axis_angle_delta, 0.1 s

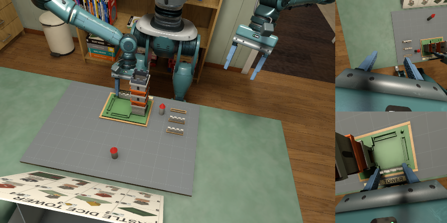R 380 -96 850, 34 1 -94, 0 -100 -1, 59. L 427 288 1109, 36 -12 -92, -34 -94 -1, 74. Base. Camera 982 109 1520, -64 -2 -77, -16 98 10

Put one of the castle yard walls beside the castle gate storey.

right position: 0.0 0.0 -0.2; gripper: 5.3
left position: 0.0 0.0 0.0
base: 0.0 0.0 0.0
